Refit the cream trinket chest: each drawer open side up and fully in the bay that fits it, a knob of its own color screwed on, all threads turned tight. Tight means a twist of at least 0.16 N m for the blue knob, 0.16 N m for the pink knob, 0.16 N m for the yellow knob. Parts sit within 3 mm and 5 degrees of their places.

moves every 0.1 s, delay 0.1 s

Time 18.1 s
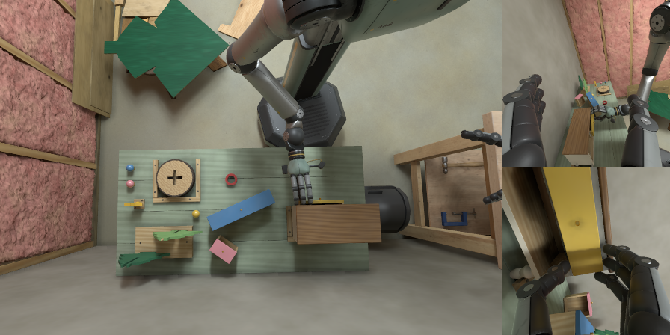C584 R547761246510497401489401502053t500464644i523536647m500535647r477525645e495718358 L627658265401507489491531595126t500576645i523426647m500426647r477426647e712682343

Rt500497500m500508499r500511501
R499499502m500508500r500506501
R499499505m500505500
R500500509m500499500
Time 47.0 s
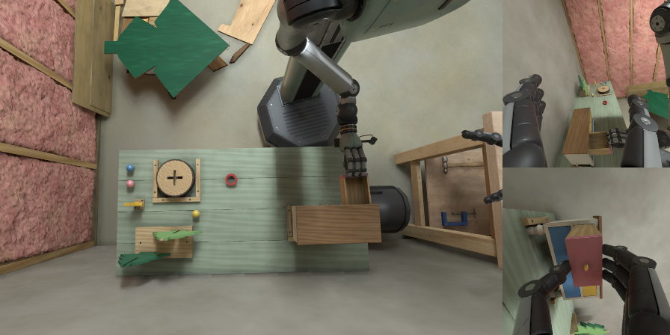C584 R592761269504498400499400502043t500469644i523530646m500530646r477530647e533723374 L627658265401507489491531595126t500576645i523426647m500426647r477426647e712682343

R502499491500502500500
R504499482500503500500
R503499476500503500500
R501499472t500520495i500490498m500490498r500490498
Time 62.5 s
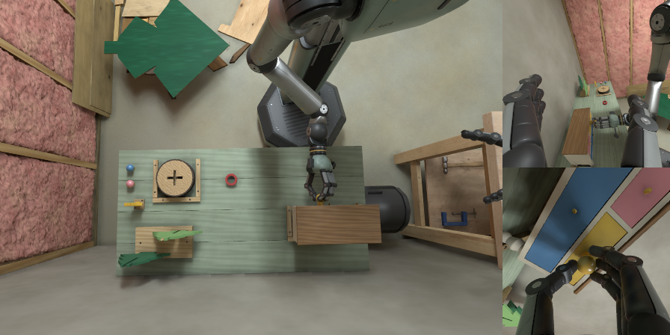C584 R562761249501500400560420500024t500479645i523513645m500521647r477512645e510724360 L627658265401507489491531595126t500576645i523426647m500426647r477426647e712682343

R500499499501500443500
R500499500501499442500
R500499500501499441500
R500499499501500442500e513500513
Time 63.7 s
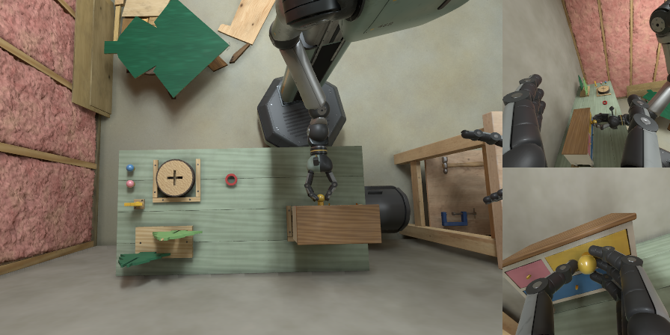C584 R563761250501500400407537499025t500479645i523513645m500522647r477512645e528722379 L627658265401507489491531595126t500576645i523426647m500426647r477426647e712682343

R499500502499500534500t500499500i500502500r500502500
R498500501499500554500t500498500m500499500e480504486
R498500501499500557500t500496500i500504500m500502500r500504500
R499500501499500558500t500493500i500510501m500506500r500510501
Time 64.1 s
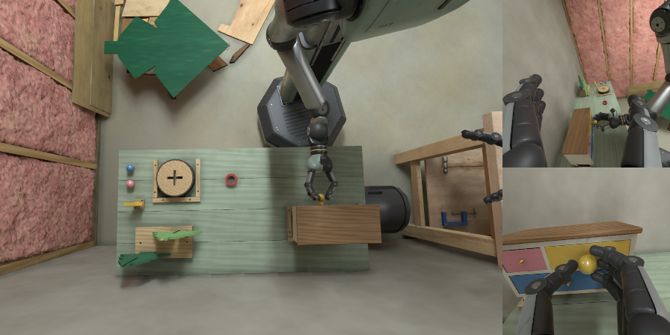C584 R563761250501500400402481499029t500477645i523515645m500524647r477514645e524722377 L627658265401507489491531595126t500576645i523426647m500426647r477426647e712682343

R499501501498500558500i500511501m500505500r500512501
R499500500498500558500i500509501m500502500r500510501
R498500501499501558500e485502481
R498500501499501557500
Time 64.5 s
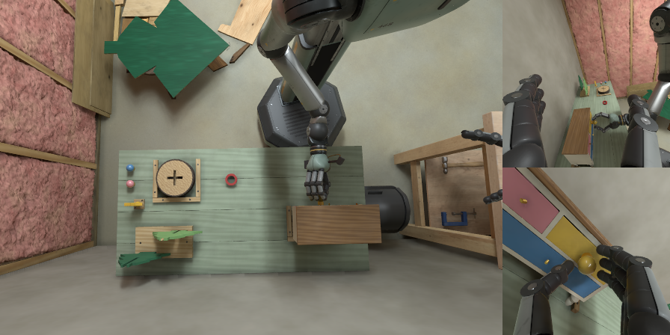C584 R563761250501500400453412499039t500471645i523525646m500528647r477525646e517723370 L627658265401507489491531595126t500576645i523426647m500426647r477426647e712682343

R498500500499500557500i500502500
R498499500498500558500
R499499501498500557500r500501500
R499499501499501557500
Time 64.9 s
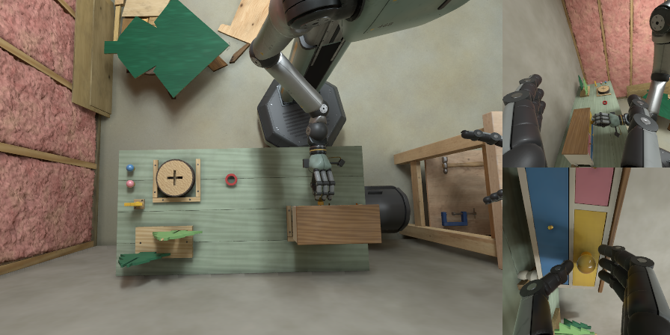C584 R562761250502500400526404500039t500471645i523527646m500528647r477526646e512723365 L627658265401507489491531595126t500576645i523426647m500426647r477426647e712682343

R499499501499501558500t500501500i500499500m500497499r500499500
R499499500499500558500t500505500i500495500m500494499r500495500e491500481
R498499500499500557500t500508500i500492500r500492500
R498498501498500556500i500496500m500495500r500496500
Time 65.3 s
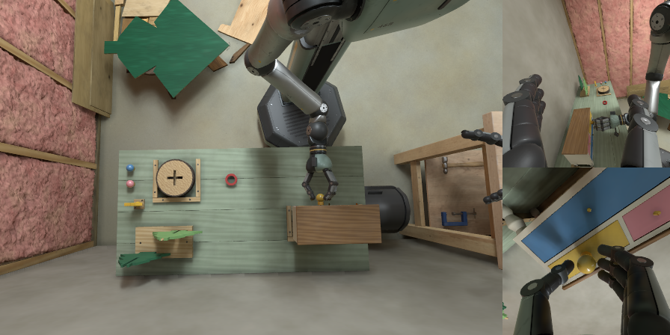C584 R562761250501501400595468501031t500474645i523523646m500523646r477523646e507723356 L627658265401507489491531595126t500576645i523426647m500426647r477426647e712682343

R499498501498500558500i500496500m500496500r500496500
R499499501499501558500t500505500i500496500m500501500r500496500
R500499501499501549500t500502499i500499500m500499499r500499500e500500494
R500499501499500510500t500505498i500498499m500497499r500499499
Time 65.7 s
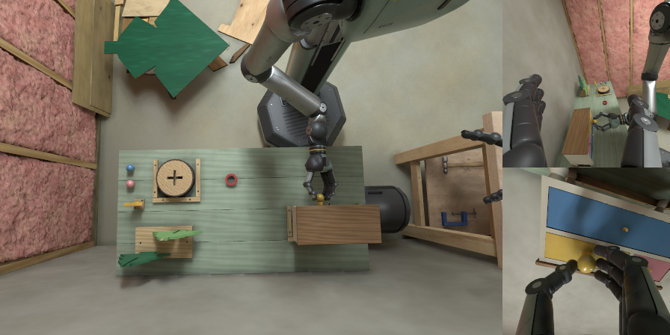C584 R562761250501501400591541501026t500479645i523519646m500523647r477519646e506723352 L627658265401507489491531595126t500576645i523426647m500426647r477426647e712682343

R500500500500500466500t500507497i500498499m500494499r500498499
R499500501501500446500
R500500501502499442500t500507498i500497500m500493499r500497500
R500500501501499442500
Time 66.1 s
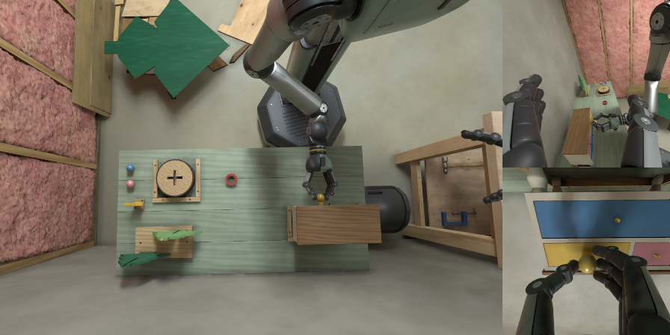C584 R562761250501500400600496501024t500481644i523517645m500523647r477517645e507723355 L627658265401507489491531595126t500576645i523426647m500426647r477426647e712682343

R500500501501500441500
R500500501501500442500t500508498i500498500m500493498r500498500
R501499501501499442500
R501499501501499443500m500492498
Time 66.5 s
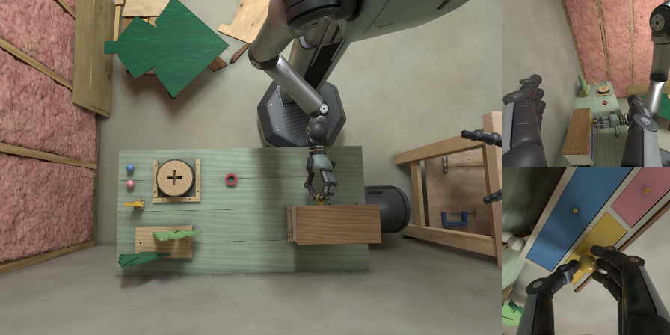C584 R562761250501500400551414500023t500481644i523515646m500522647r477514645e513724365 L627658265401507489491531595126t500576645i523426647m500426647r477426647e712682343

R501499501501500442500
R501499501501500443500
R501499501501499443500i500499500r500499500e511499513
R500498501501499443500t500508498m500491498
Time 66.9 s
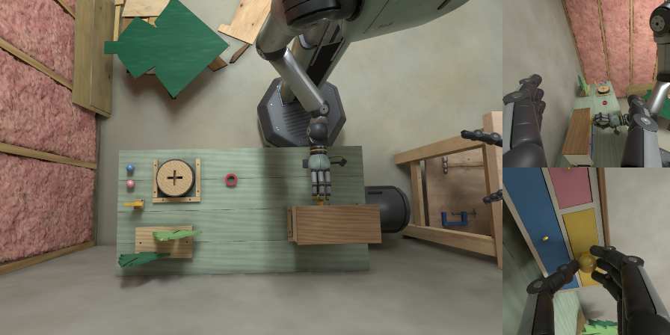C584 R563761250501500400478402499023t500481644i523514646m500522647r477514645e518723370 L627658265401507489491531595126t500576645i523426647m500426647r477426647e712682343

R500498501501499442500
R500498501501500442500
R500498501501500443500
R499498501501500442500e517497510
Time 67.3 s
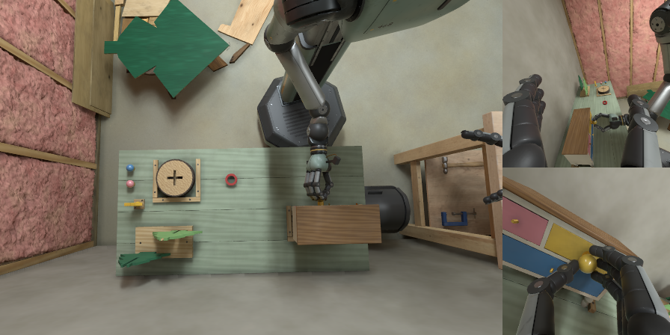C584 R563761250501500400407464499023t500481645i523514646m500522647r477513645e527722378 L627658265401507489491531595126t500576645i523426647m500426647r477426647e712682343

R499498501501499442500t500506498m500493498
R499498500501499442500t500502499m500497499
R498499501501500450500t500499500m500501500
R499499501500500490500i500501500r500501500
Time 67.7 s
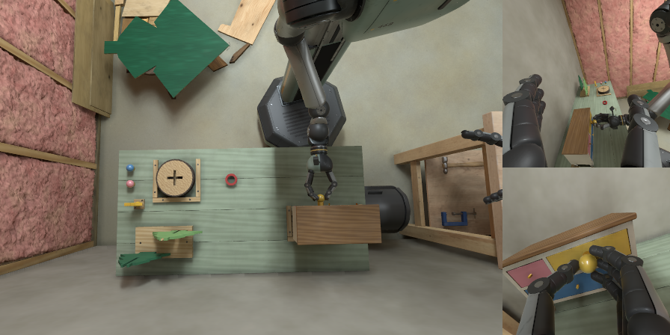C584 R563761250501500400410544499025t500481645i523513646m500524647r477513645e534720383 L627658265401507489491531595126t500576645i523426647m500426647r477426647e712682343

R499500501499500534500t500499500i500502500r500502500
R499501500499500554500t500498500m500501500e478505488
R499501500499500558500t500496500i500504500m500502500r500504500
R498501501499501557500t500492500i500509501m500506500r500509501
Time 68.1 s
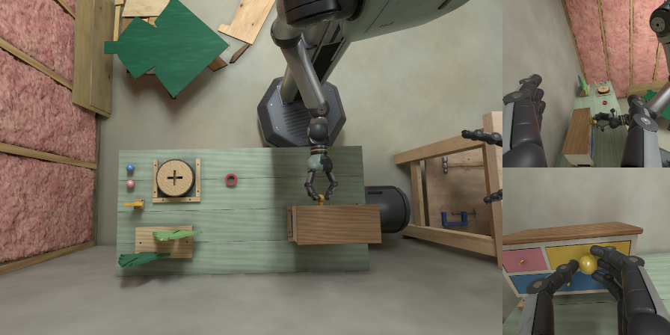C584 R563761250502500400402480498028t500479645i523516646m500525647r477515645e527722379 L627658265401507489491531595126t500576645i523426647m500426647r477426647e712682343

R498500501499501557500t500492500i500510501m500505499r500511501
R499500501499500557500t500494500i500509501m500502499
R499500500499500558500t500497500m500499499
R498499500498500558500m500498500r500503500e483502481
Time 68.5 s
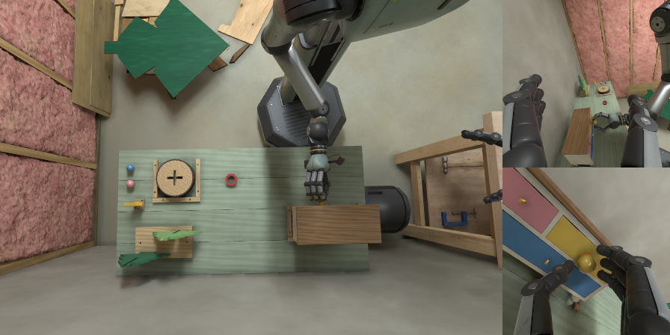C584 R563761250501501400452412499039t500472645i523526647m500529646r477525646e520723373 L627658265401507489491531595126t500576645i523426647m500426647r477426647e712682343

R498500501498500558500
R498499501499501558500
R498499501499501556500
R499499500499500557500
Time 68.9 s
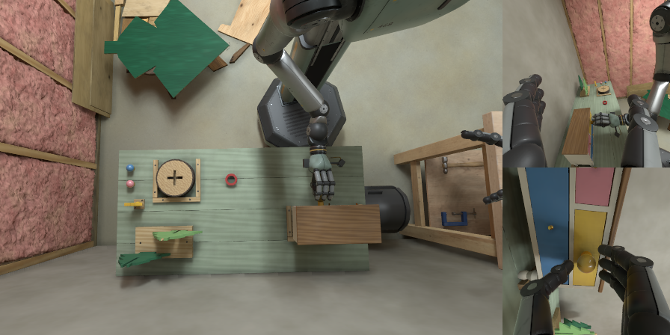C584 R562761250501501400536407500038t500471645i523527647m500527647r477527646e514723366 L627658265401507489491531595126t500576645i523426647m500426647r477426647e712682343

R499499500499500558500
R499499501498500558500e490501481
R499499501498500558500t500502500i500498500m500498500r500499500
R499499500499501558500t500505500i500495500m500495500r500495500
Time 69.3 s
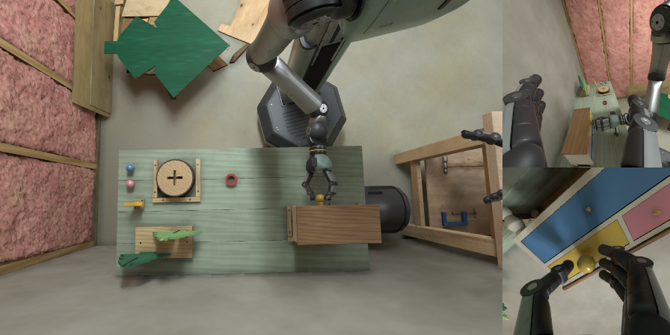C584 R562761250502500400591459502038t500471645i523527647m500527647r477527646e510723361 L627658265401507489491531595126t500576645i523426647m500426647r477426647e712682343

R499498500499501557500i500495500m500491500r500492500
R499498501498500557500t500505500i500495500m500495500r500496500
R500499501498500554500t500505500i500495500m500499500r500496500
R499500501499501534500t500505500i500495500r500496500
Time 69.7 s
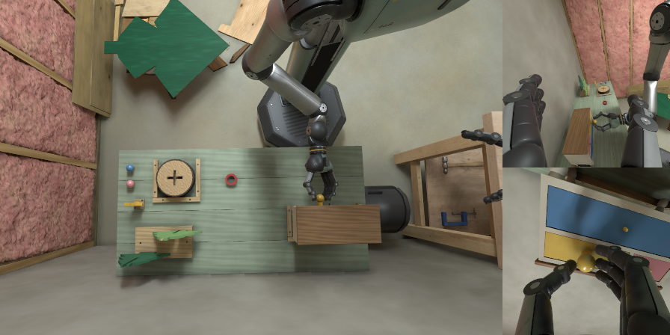C584 R562761250502500400586550501027t500477645i523521647m500522647r477521646e506723353 L627658265401507489491531595126t500576645i523426647m500426647r477426647e712682343

Rt500501500i500499500m500498500r500499500
R499499501500500501500t500503499i500499500m500495499r500499500
Ri500500499m500494498
R499499501500500496500m500495499
R499500500501500476500t500504499i500498500m500494499r500498500e501500502
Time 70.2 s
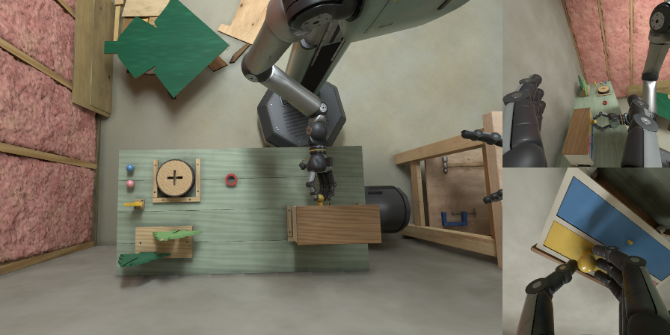C584 R562761250501500400581559501025t500479645i523518646m500522647r477519646e506723352 L627658265401507489491531595126t500576645i523426647m500426647r477426647e712682343

R499500500502499454500i500499500
R499500500502499444500t500505499i500498500m500493499
R499501500502500442500t500506498m500493498r500499499
R500501500501500442500t500507498i500498499r500499499
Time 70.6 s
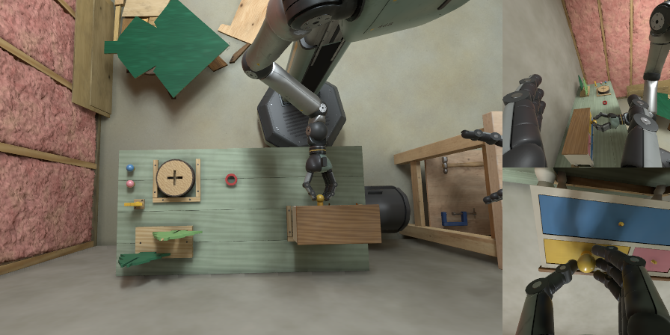C584 R562761250502501400600496502025t500479645i523517646m500522647r477517646e508723358 L627658265401507489491531595126t500576645i523426647m500426647r477426647e712682343

R500501500501500441500m500492498r500498499
R501500501502500441500t500508497i500498499e509501513
R501500501502500441500m500491498
R500500500501500443500t500509497i500498500r500498500
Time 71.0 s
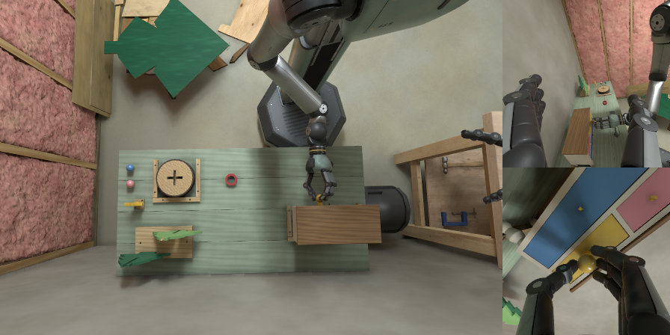C584 R562761250501501400568427500024t500480645i523515645m500522647r477516645e511724363 L627658265401507489491531595126t500576645i523426647m500426647r477426647e712682343

R501500501501500442500
R501499500501500442500t500508498m500490497
R501499500501499442500
R501498501501499442500
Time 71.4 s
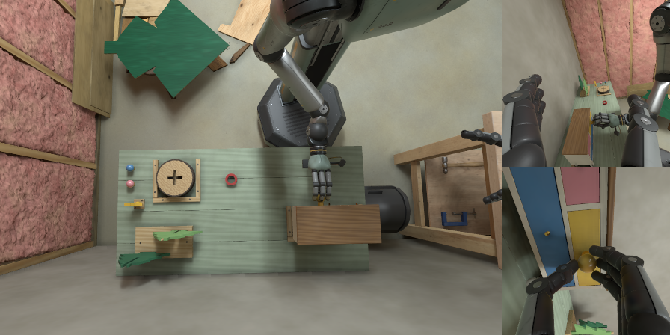C584 R562761250501501400478402499024t500480644i523513645m500522647r477514645e518723371 L627658265401507489491531595126t500576645i523426647m500426647r477426647e712682343

R501498500502500442500e515498512
R501498500502500442500
R500498500501500443500
R500498500501500442500i500499500m500488497r500499500
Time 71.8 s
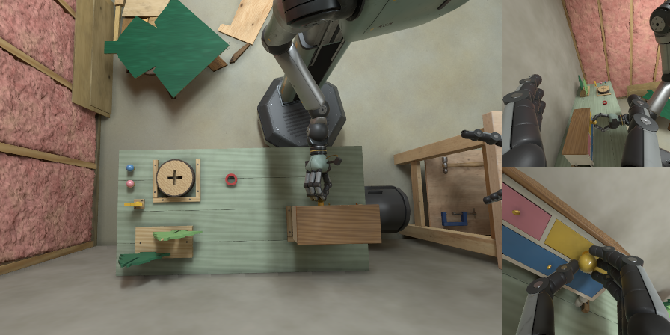C584 R563761250502501400411455498024t500481645i523513645m500523647r477514645e526722378 L627658265401507489491531595126t500576645i523426647m500426647r477426647e712682343

R499498500501500443500t500506498m500491498
R499498501501500442500t500502499i500499500m500497499r500500499e518497510
R499498502501500451500t500499500i500501500m500501500r500501500
R499499501501500490500i500502500r500502500
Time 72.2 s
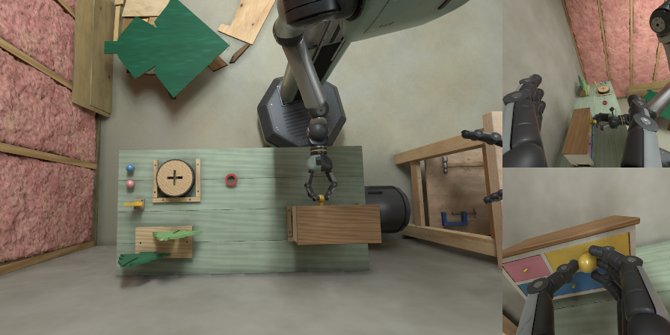C584 R563761250502501400407538499025t500480645i523513645m500523647r477513645e534721382 L627658265401507489491531595126t500576645i523426647m500426647r477426647e712682343

R498500501499500533500t500499500
R498500501498500554500t500498500i500502500m500500499r500502500
R498501501499500558500t500496500i500504500m500502500r500504500e478504486
R499501500499500557500t500493500i500510501m500506500r500509501
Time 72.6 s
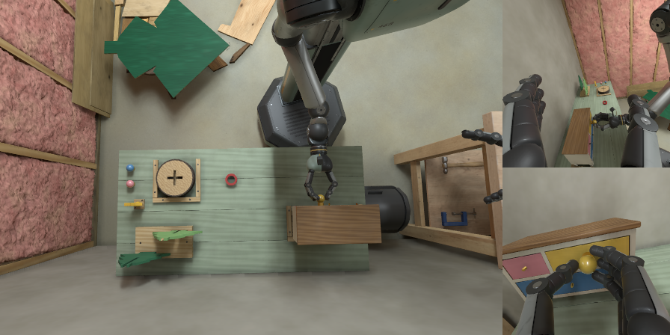C584 R563761250502501400400491498028t500479645i523515645m500524647r477516645e527722379 L627658265401507489491531595126t500576645i523426647m500426647r477426647e712682343

R499500500498500557500i500511501m500505500r500510501
R499500501498500557500t500495500m500502499r500508501
R498500501499500558500m500499499
R498500501499500557500
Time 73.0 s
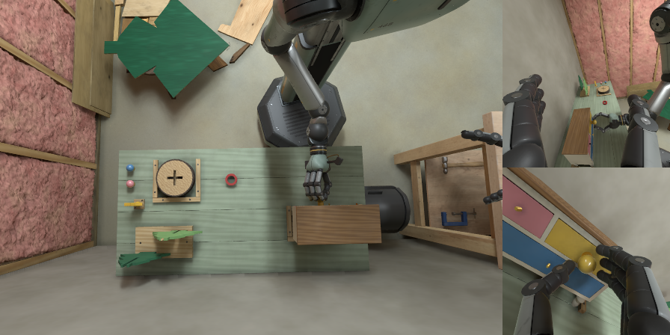C584 R563761250502501400442418498038t500473645i523525646m500529647r477525646e519723373 L627658265401507489491531595126t500576645i523426647m500426647r477426647e712682343

R498500501498500558500i500501500m500499500
R499499500498500559500e485502480
R499499500499500558500
R498499500499500557500
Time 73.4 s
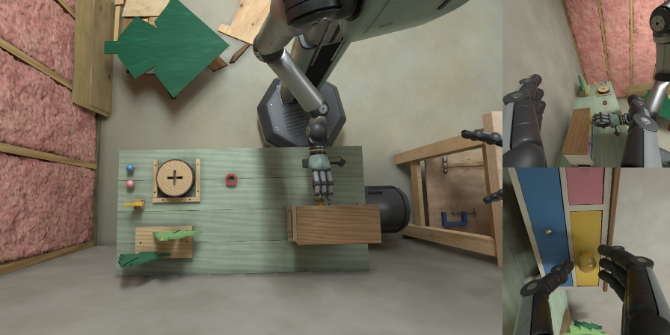C584 R563761250502501400526403500038t500472645i523526646m500527646r477526646e513723365 L627658265401507489491531595126t500576645i523426647m500426647r477426647e712682343

R498499501498500558500t500501500i500499500m500499500r500499500
R499499501498500557500t500505500i500496500m500495500r500496500
R499499501498500558500t500508500i500492500m500492500
R499499501498500557500t500505500i500496500m500495500r500496500
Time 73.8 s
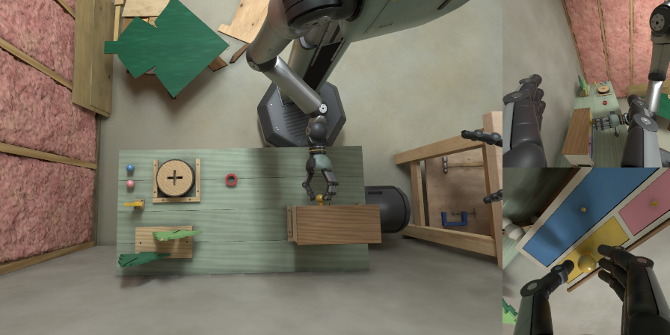C584 R562761250502501400591458501033t500474645i523524646m500525647r477524646e508723359 L627658265401507489491531595126t500576645i523426647m500426647r477426647e712682343

R499499500498500557500t500505500i500496500m500495500r500496500
R499499500499500558500t500504500i500496500m500501500r500496500e494499481
R499499500499501549500t500501500r500496500
R499499500500501509500t500502499i500501500m500498499r500501500
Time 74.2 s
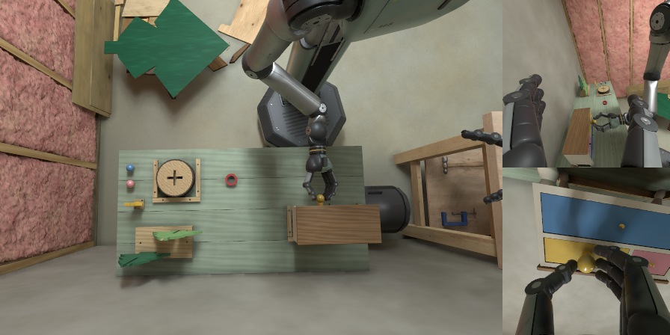C584 R562761250502501400591541502026t500479645i523519646m500523647r477520646e506723352 L627658265401507489491531595126t500576645i523426647m500426647r477426647e712682343

R499499501501500466500t500504499i500500499m500495499r500500499
R499500502501500446500t500508497i500499499m500493498r500498499
R500500501501500442500i500497499m500493498
R500500501501500443500t500508497m500492498e507501512
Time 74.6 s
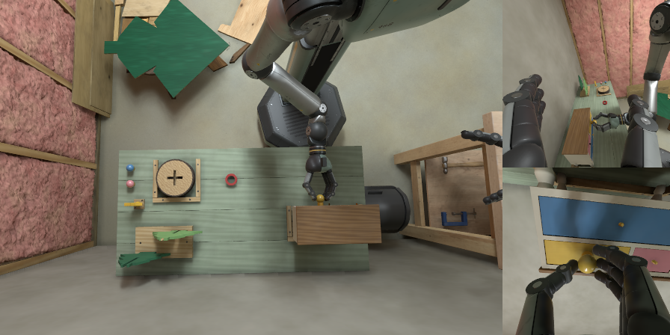C584 R562761250501501400600495501024t500480644i523518645m500522647r477518645e508723358 L627658265401507489491531595126t500576645i523426647m500426647r477426647e712682343

R500500501501500442500t500507498i500498500r500498500
R500499501501500441500
R500499501502500442500
R500499501502500442500i500499500m500491498r500499500
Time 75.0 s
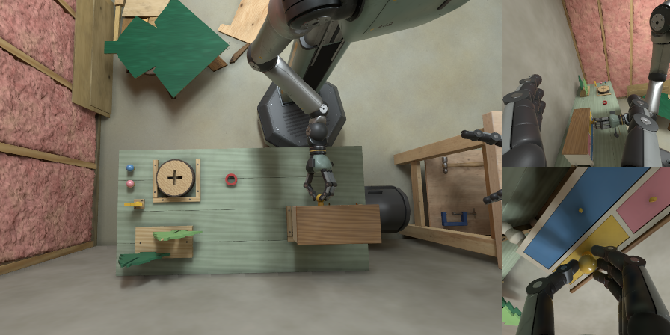C584 R562761250501501400560420500024t500481644i523516645m500522647r477516645e512723364 L627658265401507489491531595126t500576645i523426647m500426647r477426647e712682343

R500499501501500442500t500508498
R500499501501500443500
R500499501501500442500e512500513
R500499501501500441500
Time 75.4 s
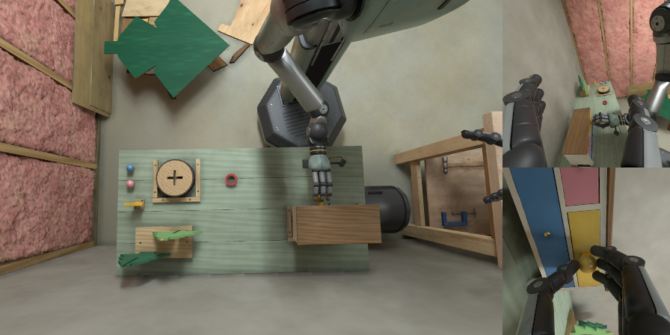C584 R563761250501501400477403498023t500481645i523515645m500522647r477516645e518723371 L627658265401507489491531595126t500576645i523426647m500426647r477426647e712682343

R500499501501500442500
R500499501502500442500
R499499501502500442500
R499498501501500443500
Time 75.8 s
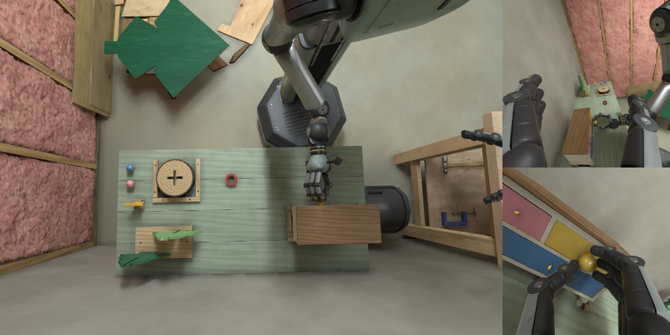C584 R563761250501501400416446498023t500481645i523515645m500522647r477516645e523723376 L627658265401507489491531595126t500576645i523426647m500426647r477426647e712682343

R499499501501500442500t500506498i500499500m500492498r500499500e517497510
R499499501501500442500t500502499m500497499
R499499501501500450500t500499500i500501500m500501500r500501500
R499499501500500491500
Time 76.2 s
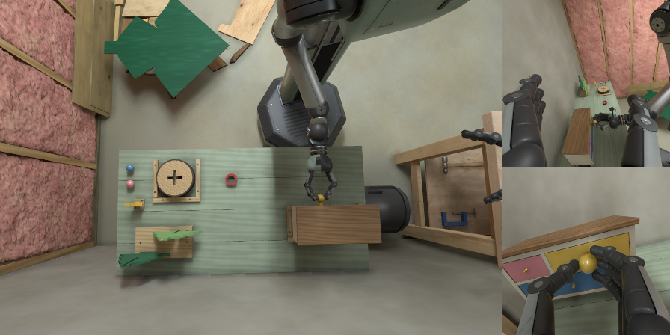C584 R563761250501501400407538499024t500481645i523514645m500523647r477515645e534721382 L627658265401507489491531595126t500576645i523426647m500426647r477426647e712682343

R499499500499500534500t500499500i500502500r500502500
R499500500499500554500t500498500i500502500m500501500r500502500
R499501500499500558500t500496500i500504500m500503500r500504500e477504485
R498501501499500558500t500491500i500508501m500506500r500508501
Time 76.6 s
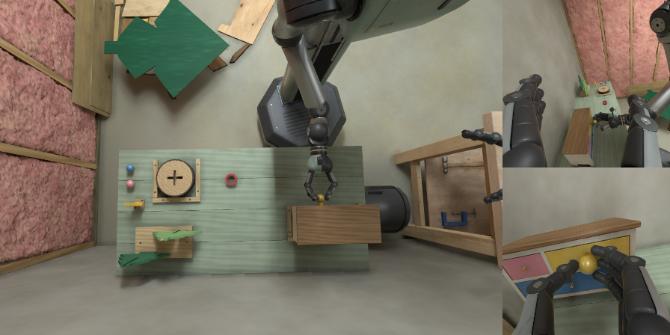C584 R563761250501501400400491499028t500479645i523516645m500525647r477517645e527722378 L627658265401507489491531595126t500576645i523426647m500426647r477426647e712682343

R498500501498500557500i500509501m500505499r500508501
R499500501498500558500t500495500m500502499r500507501
R499499500499500558500m500499499
R498500500499500558500i500503500m500498500
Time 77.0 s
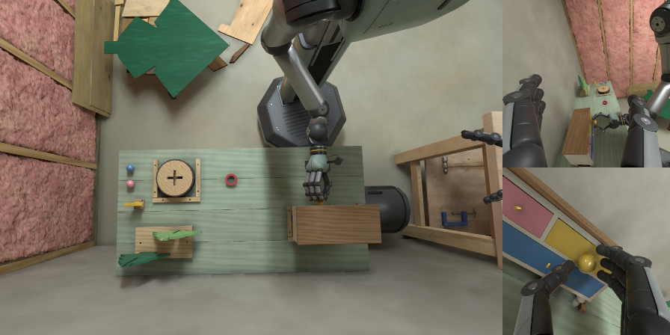C584 R563761250501501400443418499039t500472645i523525646m500529646r477525646e519723372 L627658265401507489491531595126t500576645i523426647m500426647r477426647e712682343

R498500501498500557500m500498500
R499500501498500558500
R499499500499500557500e486501481
R498499500499500557500
